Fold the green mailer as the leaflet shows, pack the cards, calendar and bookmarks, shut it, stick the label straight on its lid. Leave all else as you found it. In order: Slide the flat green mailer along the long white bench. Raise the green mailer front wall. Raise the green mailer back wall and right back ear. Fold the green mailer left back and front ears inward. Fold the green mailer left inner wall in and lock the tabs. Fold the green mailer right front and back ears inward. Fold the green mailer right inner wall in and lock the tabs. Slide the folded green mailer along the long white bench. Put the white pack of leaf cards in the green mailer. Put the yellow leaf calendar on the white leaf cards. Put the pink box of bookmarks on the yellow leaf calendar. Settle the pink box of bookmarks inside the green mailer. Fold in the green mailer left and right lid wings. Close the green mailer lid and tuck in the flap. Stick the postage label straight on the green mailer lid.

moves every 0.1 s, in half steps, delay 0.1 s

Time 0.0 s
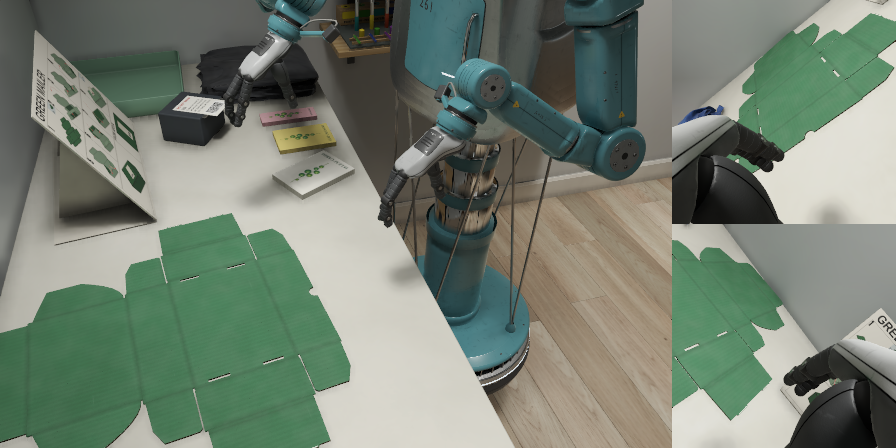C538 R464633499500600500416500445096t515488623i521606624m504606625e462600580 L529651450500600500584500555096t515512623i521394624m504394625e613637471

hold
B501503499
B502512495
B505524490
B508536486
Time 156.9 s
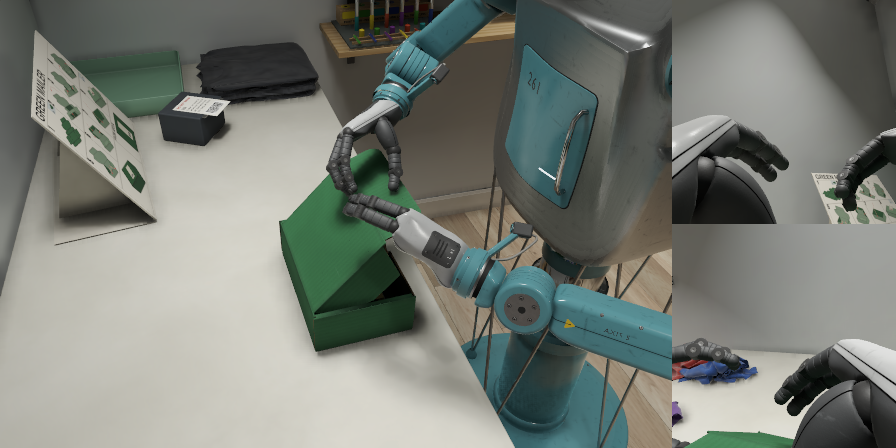C538 R511629433513564424405486472051t515514624i521580626m504580625e537629545 L512630413443534575568571519079t515500624i521407625m504407626e619630351

L524534504
L531544507
L528548506
Rt499500500 L512550503
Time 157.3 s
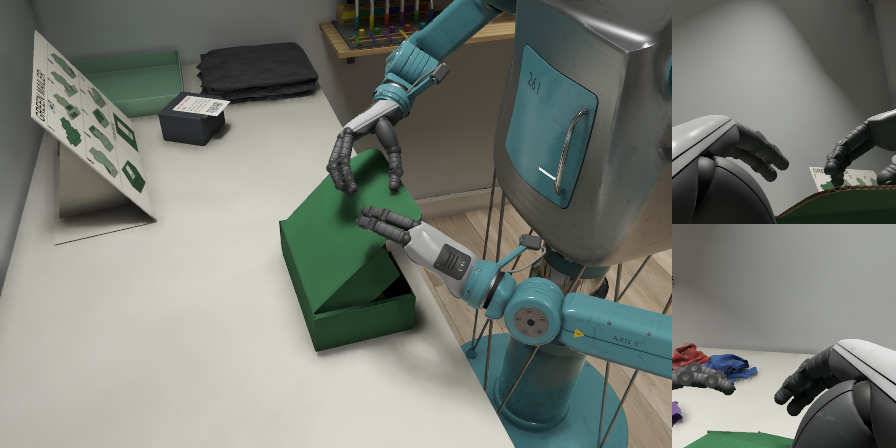C538 R511629433513564424405486472052t516513624i521580626m504580625e537629545 L517637414443533575568571520078t515500624i521407625m504407626e624631353

L496550498
L478548494
L468544492
L467540490
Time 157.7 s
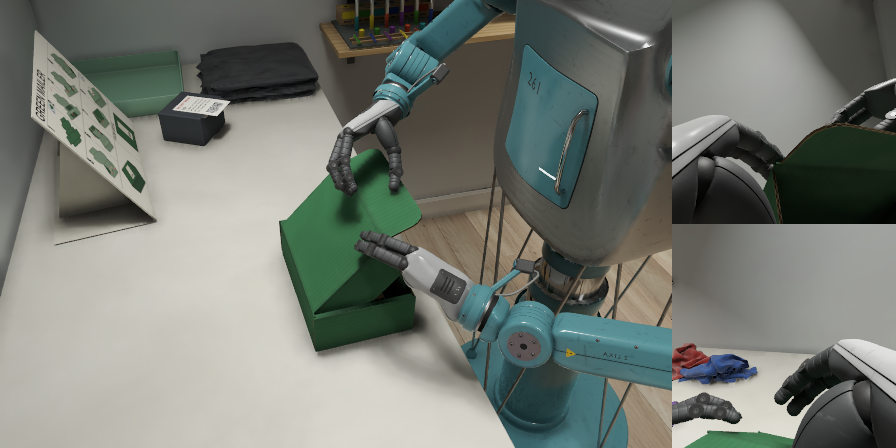C538 R511629433513564424405486472052t515513624i521580626m504580625e537629545 L515647413443533575568571520078t515499624i521407625m504407626e622633356

L471534492
L482520493
hold
L500500500
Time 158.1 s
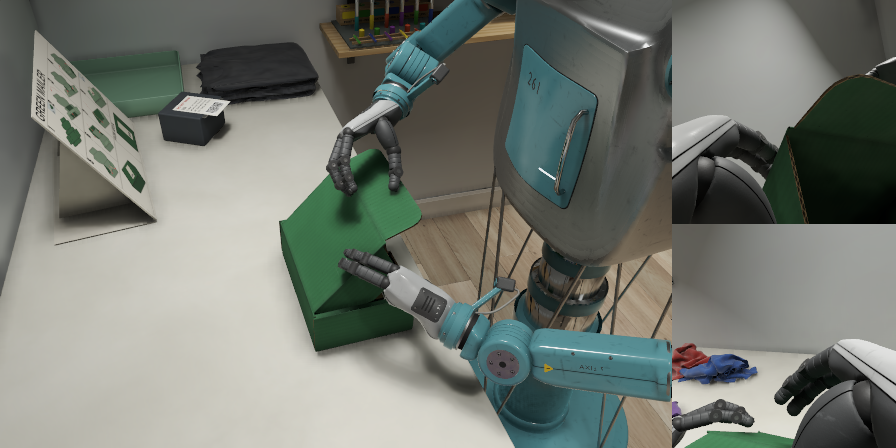C538 R511629433513564424405486472052t515513624i521580626m504580625e537629545 L510653412443533575568571519078t515499624i521407625m504407626e616634357

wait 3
Lt500495500i500505500m500505500
Lt500489500i500511500m500511500
Lt500488500i500512500m500512500
Lt500498500i500501500m500501500
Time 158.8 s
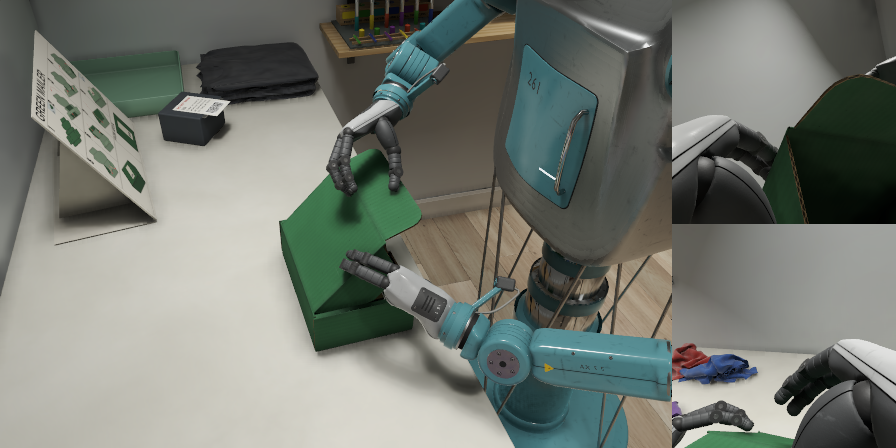C538 R511629433513564424405486472052t515514624i521580626m504580625e537629545 L510653412443534575568571519064t515493624i521414625m504414626e616634357

Lt500495500i500502500m500500499
Lt501492500i500505500m500501499
R504504502497500502500 Lt501488499i500508499m500505499
R508510507495500509500 Lt501489499i500508500m500505500
R511520507491500515500 Lt500490499i500509499m500506500
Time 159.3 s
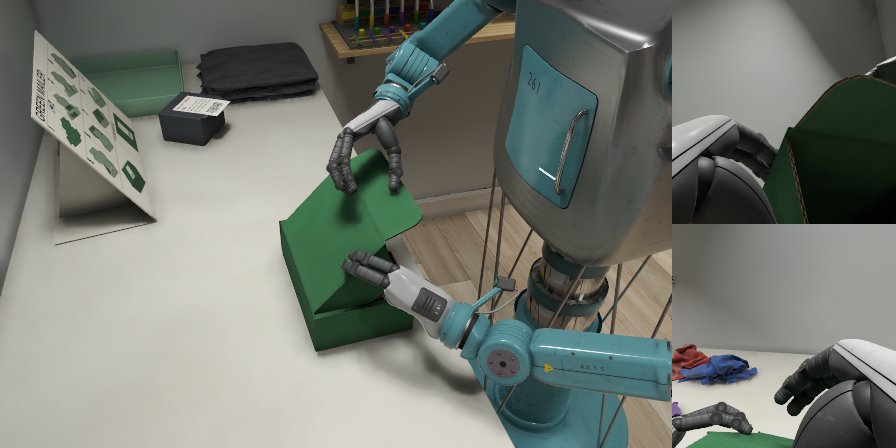C538 R511629433513563424405485472051t515514624i521580626m504580625e538629545 L510653412443533575568571519056t515487624i521416625m504416625e616634357

R512526506491500517500t500499500
R510530503493500521500
R507530502497500525500
R504530499499502528500
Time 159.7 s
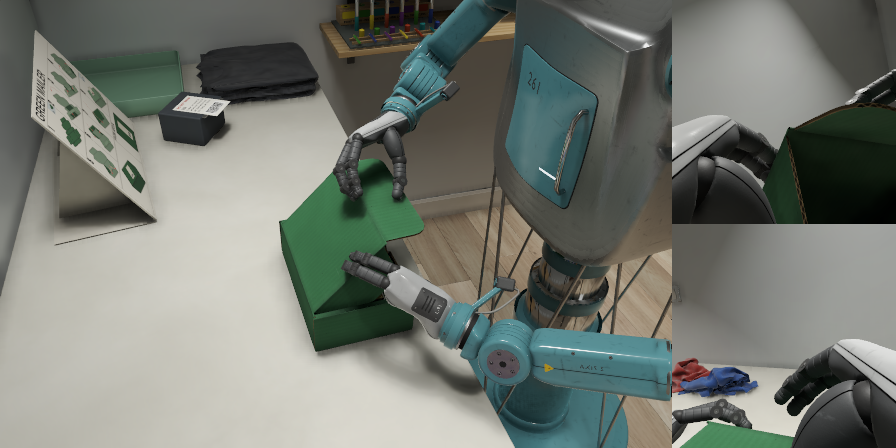C538 R513633435505560420408472473051t517514624i521580626m504580625e547632549 L510653412443533575567571520054t515487624i521418625m504417625e616635357

R500530497500504530500t497498501
R495530496505506529500e538520491
R491530495508508527500t495497500
R487526493511510524500
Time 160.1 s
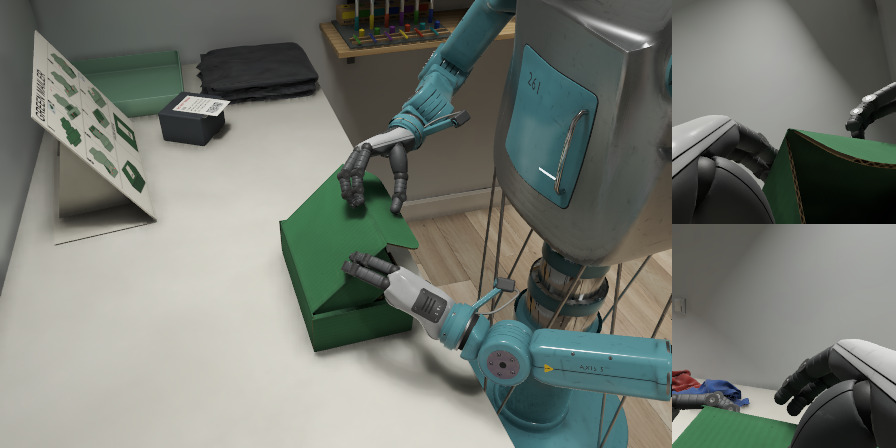C538 R512639434491559420415454475050t518515625i521580626m504580625e555637548 L510653412443533575567571520054t514487624i521418625m504417625e616635357

R481524492514512525500t494497500
R478520492514514525500t494498500 Lt503489499
R475516491511514524500
R475512491510514523500t494500499
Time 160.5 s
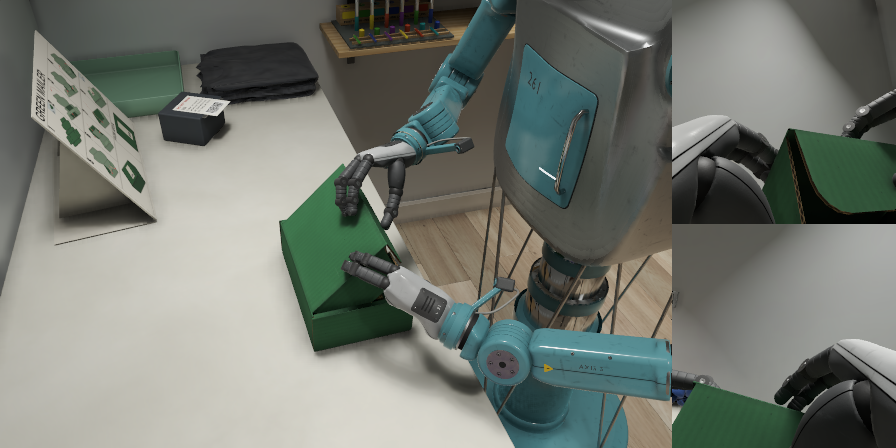C538 R509643433475563426422442477054t516511625i521580626m504580625e561641543 L510653412443533575567571520054t514487624i521418625m504417625e616635357

R475508491509512518500t495501499
R479504493507508512500
Rt496503500 Lt501492500
Rt497503500
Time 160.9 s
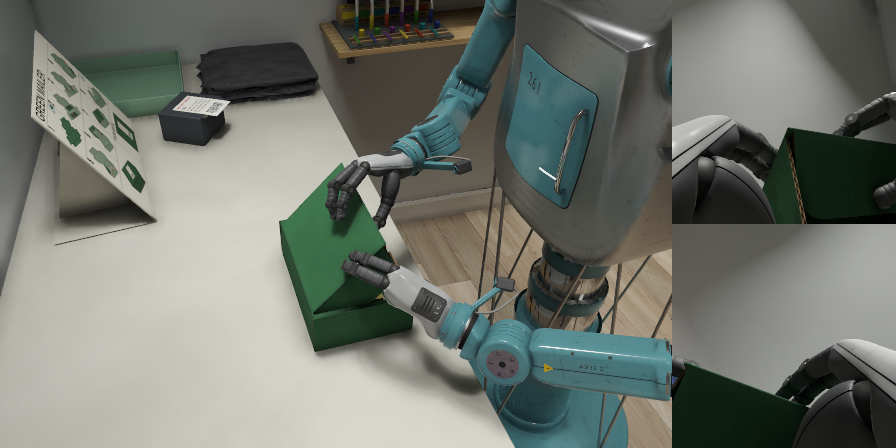C538 R505645431462563432428434478055t514510624i521580626m504580625e564643537 L510653412443533575567571520053t515486624i521417625m504417625e616635357

Rt497504500 Lm501505499
Lt501492500i500507500
R502500503498500497500t498504500 Lt501491500
R515500506494496489500t498505500
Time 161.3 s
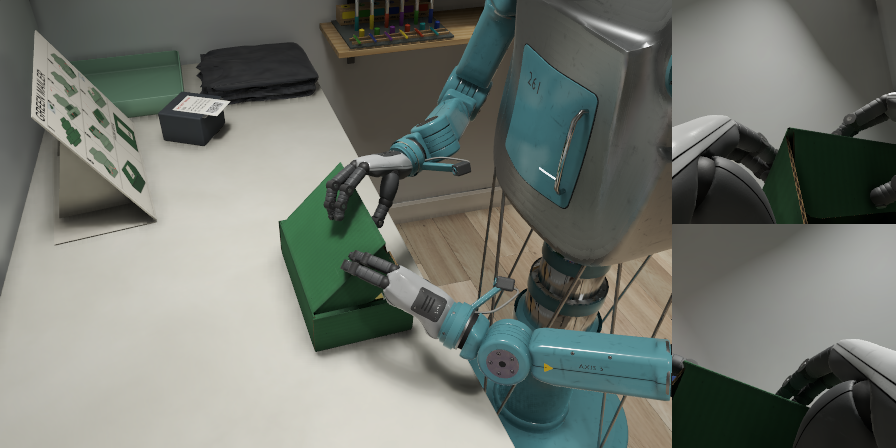C538 R504645431461563433429433479054t514511624i521580626m504580625e564643537 L510653412443533575567571520054t515487624i521417625m504417625e616635357

R524496512490490480500t499504499 Lt500490499i500508499
R528488514485484474500t499504499
R525480513484482469500t500503499
R520474510484484469500t501502500e458472540 Li500509500
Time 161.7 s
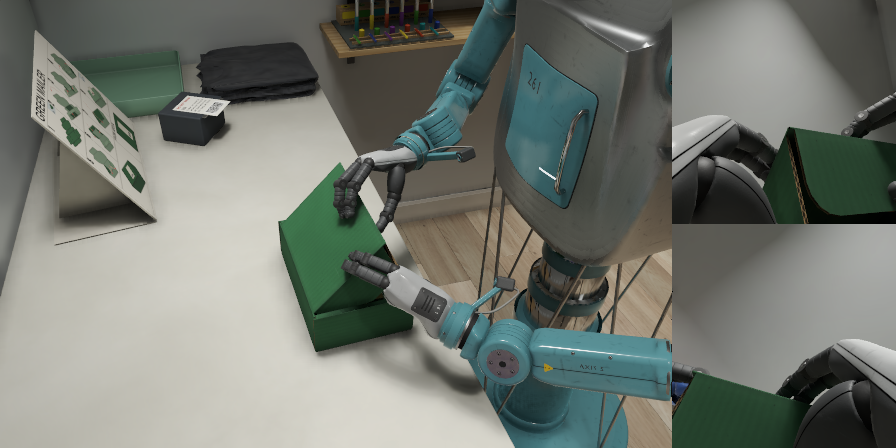C538 R509644433474562426422441478051t513514624i521580626m504580625e563641543 L510653412443533575567571520054t516486624i521417625m504417625e616635357

R515476506489490476500
hold
R503496500498498497500t501500501
hold
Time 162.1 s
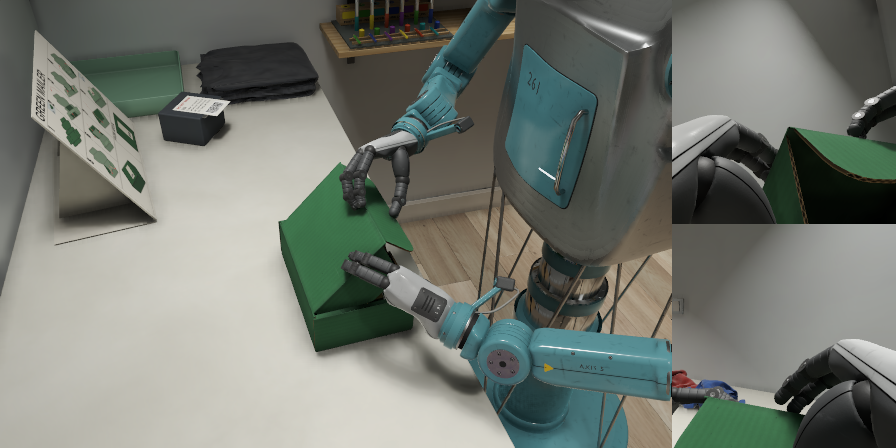C538 R513639434490559420415453476050t514516624i521580626m504580625e557637548 L510653412443533575567571520054t516486624i521417626m504417625e616635357

Rt501499501
Rt501499500
Rt501498500 Lt500496500i500504500m500503500
Lt499500500i499500500m500501500
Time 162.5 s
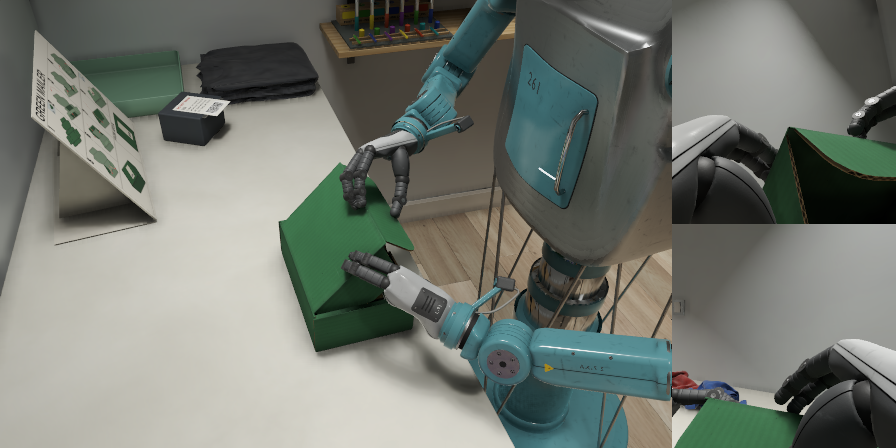C538 R513639434490559420415453475050t515515625i521580626m504580625e557637548 L510653412443533575567571520054t516486624i521417626m504417625e616635357

Lt500501500i500499500m500499500
Rt500498500 Lt500501500i500498500m500498500
Rt500499499 Lt500502500i500498500m500498500
Rt499499499 Lt500502500i500497500m500497500
Rt499499499 Lt500511500i500492500m500492500
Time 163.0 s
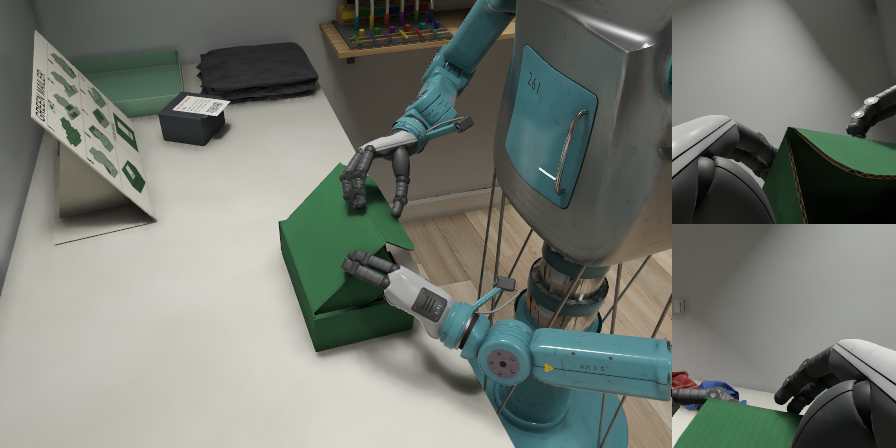C538 R513639434490559420415453475052t516513625i521580626m504580625e557637548 L510653412443533575568571520059t516488624i521415626m504415625e616635357

Li500494500m500493500
Lt500508500m500496500
hold
hold
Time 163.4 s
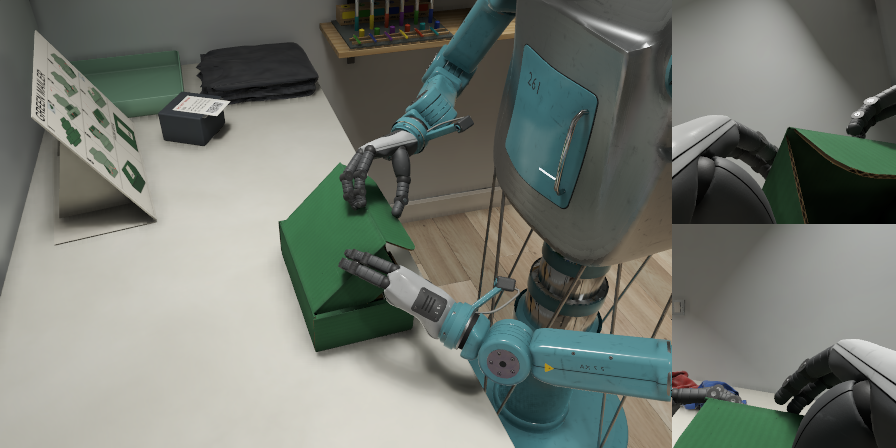C538 R513639434490559420415453476053t516512624i521580626m504580625e557637548 L510653412443534575568571519076t515499624i521408626m504408625e616634357

Rt499500501
L506500485
Rt499501501 L515498461499498498500
L518492438493492491500t500498500i500501500m500502500
Rt498501500 L509482427486484478500
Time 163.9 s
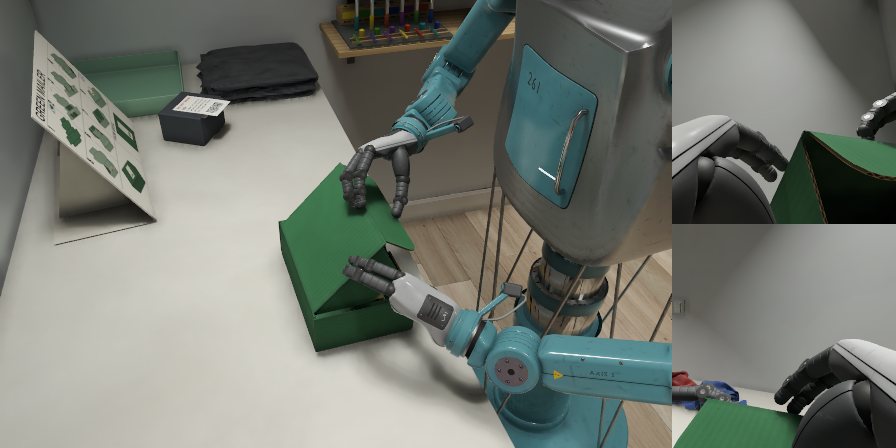C538 R513639434490559420415453475052t515513625i521580626m504580625e557637548 L512653406443535574568570520076t515499624i521408626m504408625e618633355

L497472431480478465500m500501500
L484468444474476454500i500501500
L471474462469484456500
L457484477460500465500
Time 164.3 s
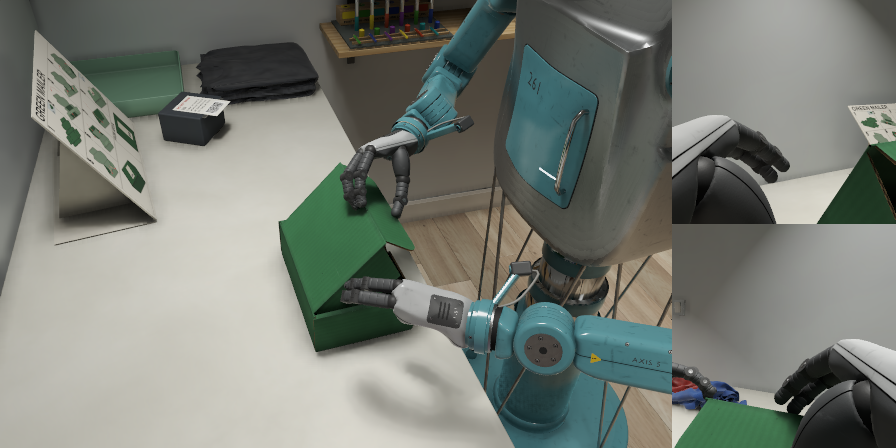C538 R514639434490559420415453475052t515513625i521580626m504580625e557637548 L511648393446561558582553521073t515497624i521409626m504409625e624624346

L451500492453520476500e401432440
Rt500501500 L451512502452534487500e396436457
L450518511455544494500e399450477
L448516515456546496500e400456492
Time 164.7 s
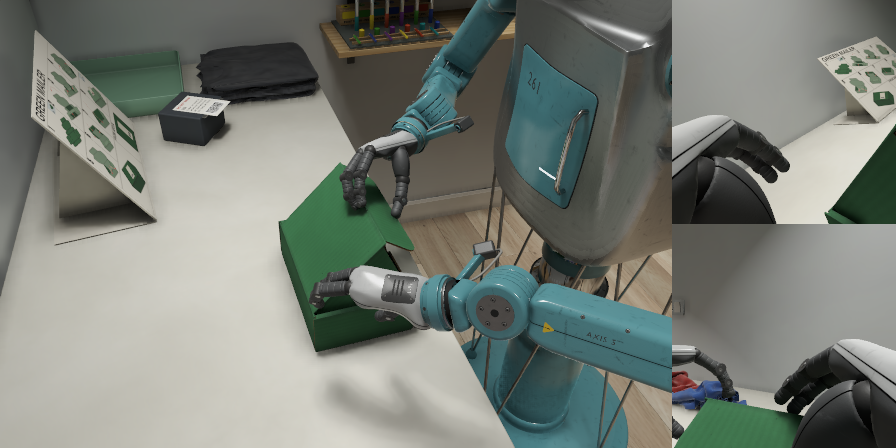C538 R513639434490559420415453476052t515513625i521580626m504580625e557637548 L502650391465584541590542491073t515497624i521409626m504409625e606612335

L448514518455548497500e398458503
L449516519455548497500
Rt500500499 L450516521458548497500
Rt500500499 L452518520456548496500
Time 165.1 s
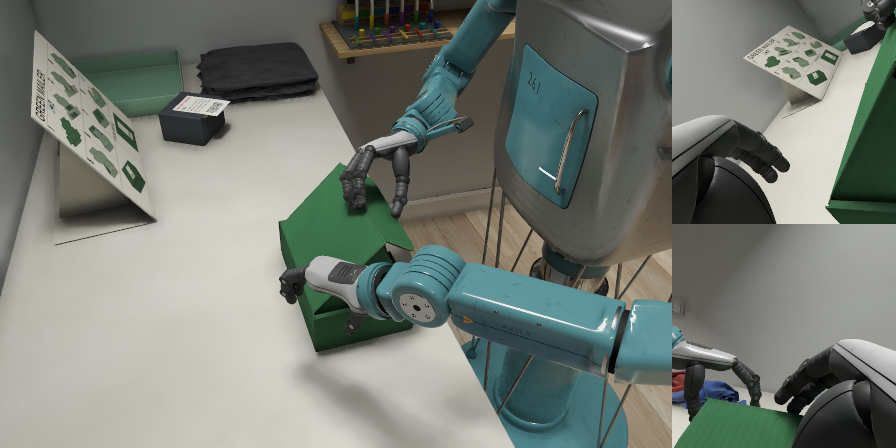C538 R513639434490559420415453476052t515514625i521580626m504580625e557637548 L491654394479595521581529449073t515497624i521409626m504409625e585604336

L452524527458548497500
L452534542462552497500
L457546561469552496500
L462558578479552496500
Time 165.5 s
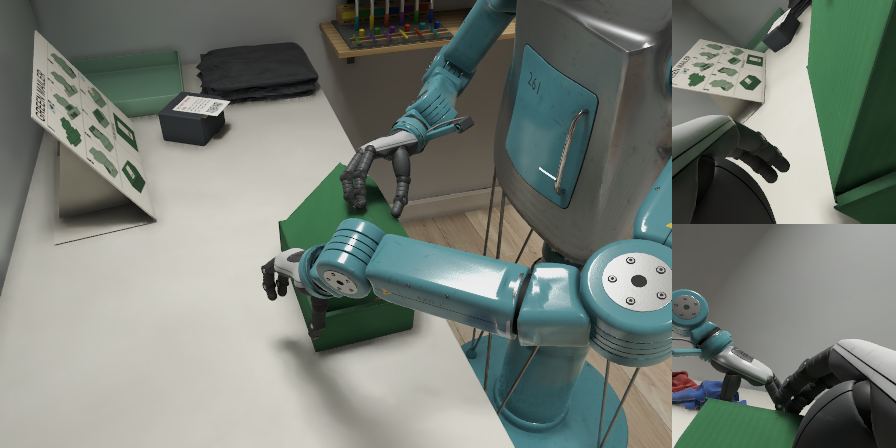C538 R513639434490559420415453476052t515513624i521580626m504580625e557637548 L482660400486599500556508418073t515497624i521409626m504409625e566602346

R498506501501500504500 L482554575488540497500
R494518505504502512500 L507538558494524499500
R492528503506506521500t499500501 L517520532
R492528499507508525500 L513508513498502501500
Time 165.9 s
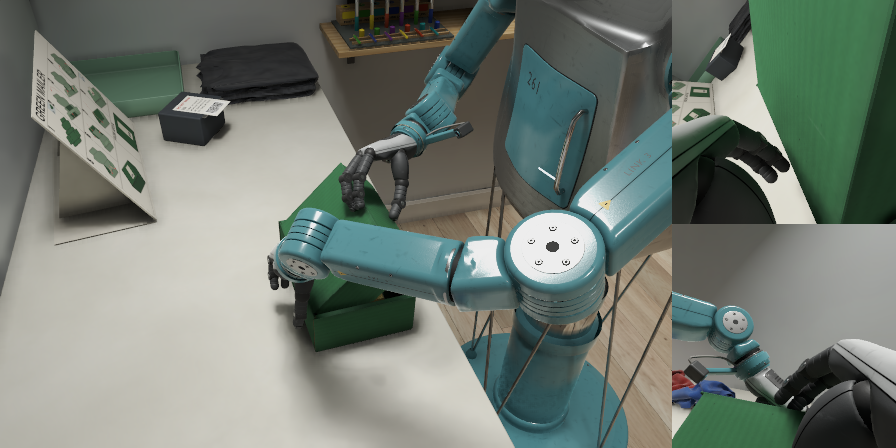C538 R512642435486560421418449476052t516513624i521580626m504580625e558638548 L480670414487599495534500406073t515497624i521409626m504409625e553606362

R492528496504508525500
R490530497503508523500t498501500 L499500498500500500500
R496532498502506519500
R499530498504506515500t497501500
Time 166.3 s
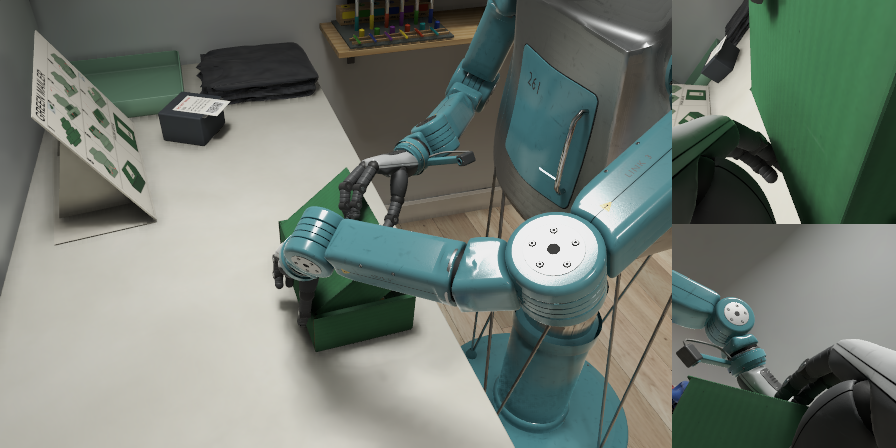C538 R510647435471558424426436478052t516513625i521580626m504580625e569642544 L480670415487599495534500406073t515497624i521409626m504409625e554606362

R499524498503504510500t497501500
R499512498
R499504498501502502500t497501500
hold
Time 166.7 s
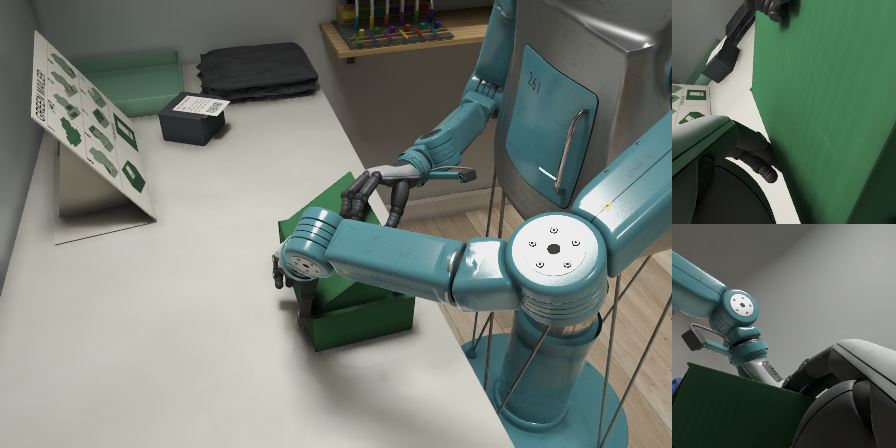C538 R510651435466557425430432479052t516513625i521580626m504580625e577644540 L480670415487599495534500406073t515497624i521409626m504409625e554606362

hold
R496506501502500493500
R492510503506502488500t498501499
R496516505508504491500m501500500
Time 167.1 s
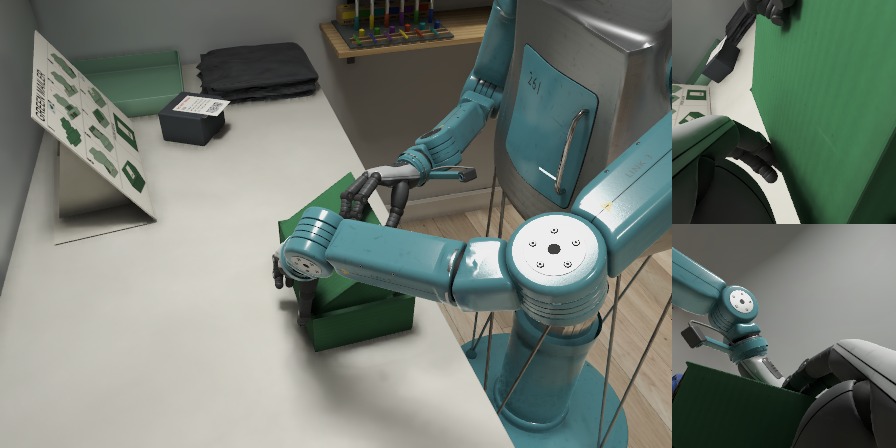C538 R510652435468560427428434479052t515513625i521580626m504580625e576644540 L480670415487599495534500406073t515497624i521409626m504409625e554606362

R505518504509504495500 Li501500499
R511518501509506498500e504500499
R508516501509506498500t498503500e503502498
R497516502510506490500
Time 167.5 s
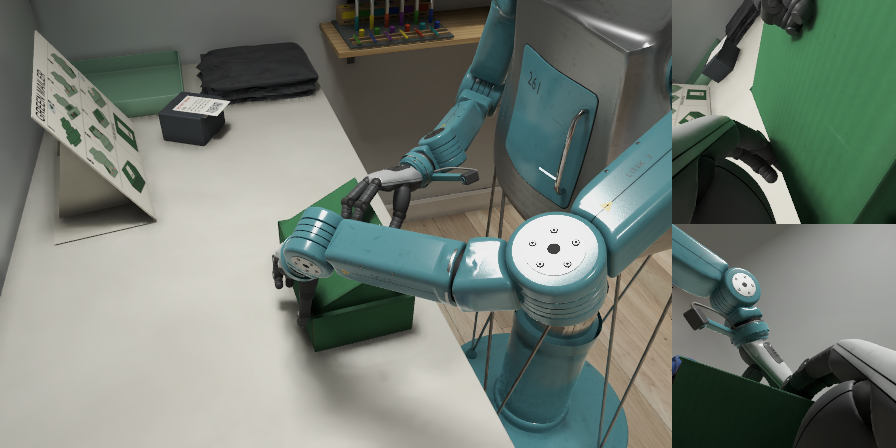C538 R511655436467565432425438477055t514512624i521580626m505583626e574644541 L480670415487599495534500406072t515497624i521410625m504409625e554606362

R486516505514506479500t499504500m499497499
R486510511518506468500t500504500m499496499 Li500499501
R492506516521504458500t501504500i500499499m499498499
R497504520523504454500t502506500i500496499
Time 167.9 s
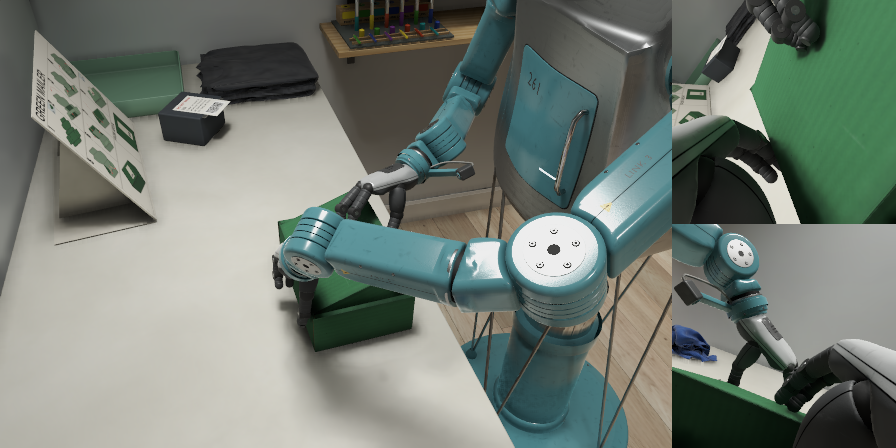C538 R510658437476577441415454475055t513511624i521580626m505583625e567643541 L480670415487599495534500406073t515497624i521409625m504409625e554607362

R498506517524502453500t502508500i500495500m499496500e429482489
R499510511526502455500i500496500e432484477
R498512507527502459500 Li500501500
R497514502523502464500t500509499i500497499m499494499
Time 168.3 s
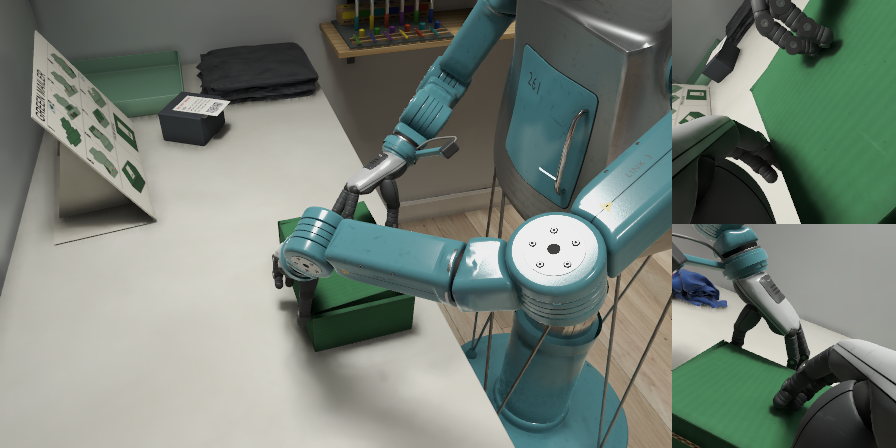C538 R511660441502590455405488471051t515514624i521575625m505584625e553640539 L480670415487599495534500406073t515497624i521409626m504409625e554606362

R499508498518500471500t500505500i500501500m499495500
R500484497512500483500t500495500i500506500m499498500
R502462499
R499466498
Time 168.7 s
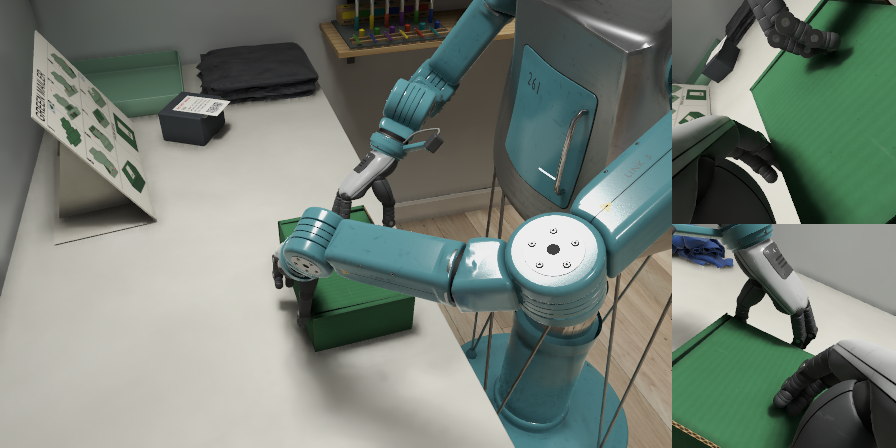C538 R511659441517593466405507471045t515518624i521577625m504579625e545638532 L480670415487599495534500406073t515497624i521409626m504409625e554607362

Rm500501500
R500496500
R500498500
R498496501t500503500i500497500m500497500 L499496498t500495501i500502500m500503500
